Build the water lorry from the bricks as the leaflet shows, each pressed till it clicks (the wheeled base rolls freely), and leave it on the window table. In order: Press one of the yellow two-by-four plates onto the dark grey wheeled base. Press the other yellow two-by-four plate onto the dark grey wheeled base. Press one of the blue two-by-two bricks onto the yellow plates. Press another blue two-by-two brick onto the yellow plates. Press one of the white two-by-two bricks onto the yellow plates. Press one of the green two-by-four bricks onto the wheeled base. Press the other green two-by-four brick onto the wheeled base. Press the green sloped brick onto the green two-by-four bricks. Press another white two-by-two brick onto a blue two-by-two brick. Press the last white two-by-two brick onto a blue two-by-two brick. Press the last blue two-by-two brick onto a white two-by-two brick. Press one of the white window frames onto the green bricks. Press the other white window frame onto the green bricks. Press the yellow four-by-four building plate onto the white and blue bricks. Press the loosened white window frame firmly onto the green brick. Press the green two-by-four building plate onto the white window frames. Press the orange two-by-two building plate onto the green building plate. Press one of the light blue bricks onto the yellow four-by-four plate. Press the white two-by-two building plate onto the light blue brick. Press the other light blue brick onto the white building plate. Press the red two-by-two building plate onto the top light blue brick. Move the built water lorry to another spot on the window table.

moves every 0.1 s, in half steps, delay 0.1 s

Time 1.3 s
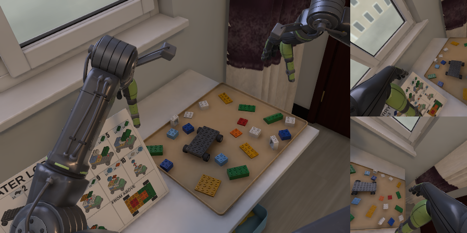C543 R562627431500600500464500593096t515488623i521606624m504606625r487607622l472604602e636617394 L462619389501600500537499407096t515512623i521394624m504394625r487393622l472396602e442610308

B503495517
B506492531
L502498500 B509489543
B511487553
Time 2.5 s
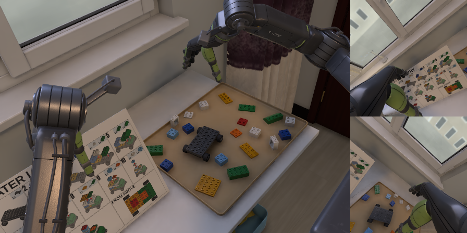C543 R506627433500600500426500567096t515488623i521606624m504606625r487607622l472604602e589617432 L436619351501600500574499433096t515512623i521394624m504394625r487393622l472396602e454610269

R502496498 B509488546
B507491536
B505494522
B502498509
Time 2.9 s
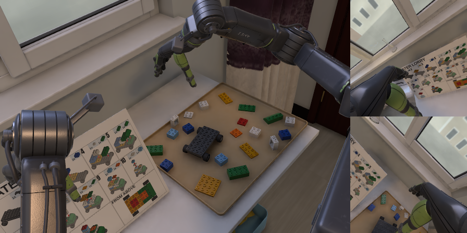C543 R489627428500600500417500556096t515488623i521606624m504606625r487607622l472604602e570617439 L431619337501600500583499445096t515512623i521394624m504394625r487393622l472396602e461610258

hold
hold
hold
hold
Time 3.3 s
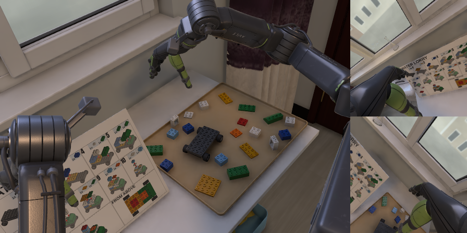C543 R487627427500600500416500555096t515488623i521606624m504606625r487607622l472604602e568617440 L431619335501600500584500446096t515512623i521394624m504394625r487393622l472396602e462610257

hold
Rm500499500
Ri498500500m500488501r500494501l500499500
Ri496500500m500457488r500467498l502482507
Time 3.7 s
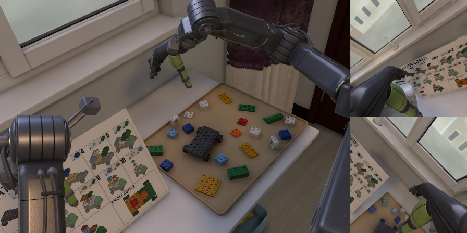C543 R487627427500600500416500555096t515488623i521606624m504606625r487607622l472604602e568617440 L431619335501600500584499446096t515512623i521394624m504394625r487393622l472396602e462610257

Ri495500500m502442464r502438474l505451500
Rm502454454r502443453l507437475
Ri498500500m502478464r503467451l505454453
Rr502492470l503482460
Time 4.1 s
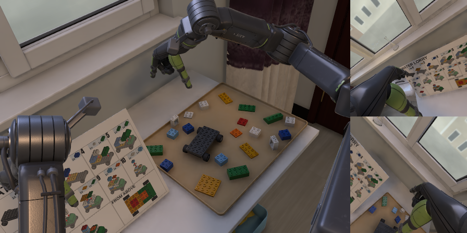C543 R487627427500600500416500555074t515488623i516605624m505549594r488547599l475557603e568617440 L431619335501600500584499446096t515512623i521394624m504394625r487393622l472396602e462610257

Rm500498493r500499490l500499479
Rm500500495l501500496
Rr500501496l501501496
R502500496498500502500r500500498l501500498
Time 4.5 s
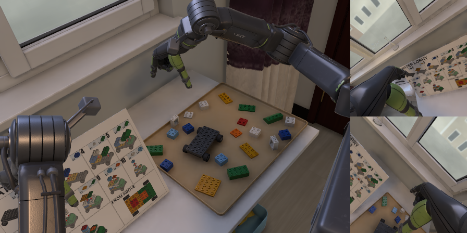C543 R487627427500600500416500555072t515488623i516605624m506543576r490540570l478538562e568617440 L431619335501600500584499446096t515512623i521394624m504394625r487393622l472396602e462610257

R499504490494498503500r500500498l500501498
R496508484489498505500r500500498
R495510476483496508500e508510503
R495514470479496508500e513510505
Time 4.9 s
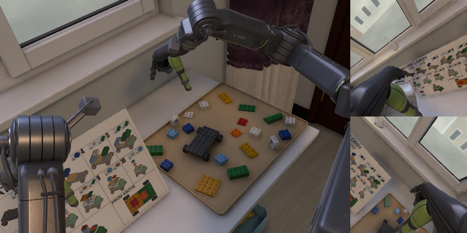C543 R486628425498600496416501554072t515488623i516605624m506544574r490540567l479539560e569618440 L431619335501600500584499446096t515512623i521394624m504394625r487393622l472396602e462610257

R494518462473496509500e513514505
R495520454467496512500e515518504
R494514446461496512500e519518506
R497510440453496513500e521518506
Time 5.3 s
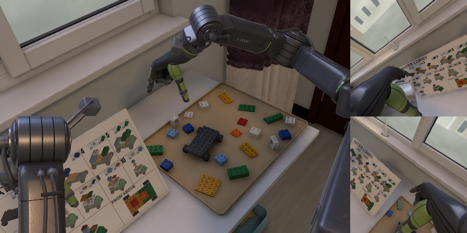C543 R484632416491597476414505550072t515488623i516605624m506544574r490540566l479539560e572621441 L431619335501600500584499446096t515512623i521394624m504394625r487393622l472396602e462610257

R501508436447498512500e525528505
R503498433441502513500e527528505
R507492433433504509500e529524505
R511482434426506506500e533528504
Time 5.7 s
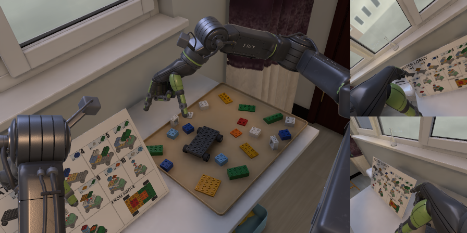C543 R483633400483578440412516545072t515488623i516605624m506544574r490540566l479539560e577626442 L431618335501600500584500446096t515512623i521394624m504394625r487393622l472396602e462610257

R513468438420508505500e537528504
R512456448416512501500e534526502
R512444460409516498500e532526500
R510434477403518495500e534524500
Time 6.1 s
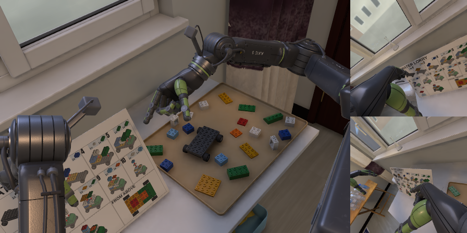C543 R485625385476531408414538535072t515488623i516605624m506544574r490540566l479539560e585632443 L431619335501600500584499446096t515512623i521394624m504394625r487393622l472396602e462610257

R506428497396518489500e532528498
R500426518390518486500e526526497
R496430539385520483500
R494438559381518479500
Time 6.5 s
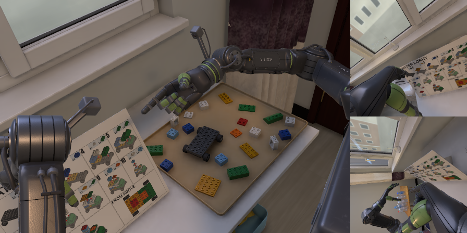C543 R485607384462460416421562506072t515488623i516605624m506544574r490540566l479539560e592637443 L431619335501600500584499446096t515512623i521394624m504394625r487393622l472396602e462610257

R494448573377516479500
R492464587375514478500
R492486593373510480500
R497510597369510482500e503530490
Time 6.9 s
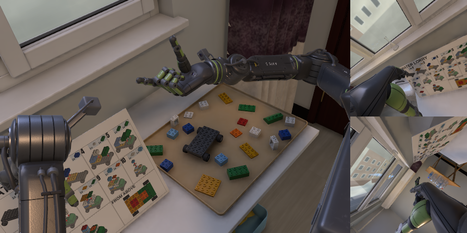C543 R482595403444419484430557457072t515488623i516605624m506544574r490540566l479539560e596640442 L431619335501600500584499446096t515512623i521394624m504394625r487393622l472396602e462610257

R500532595370510486500e503524492
R506550590372510490500e503522492
R511572579372512492500e503524492
R517586566377516494500e503522492
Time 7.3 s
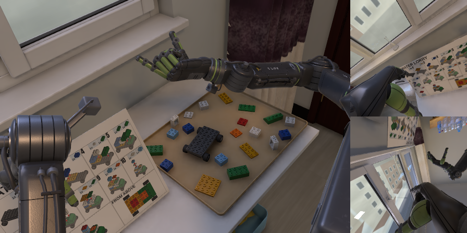C543 R482603427437450559430504429072t515488623i516605624m506544574r490540566l479539560e597646441 L431619335501600500584499446096t515512623i521394624m504394625r487393622l472396602e462610257

R526596551383520495500e501522490
R532600537389524496500e501520490
R537604522395528498500e501518492
R543604509401534497500e501518492
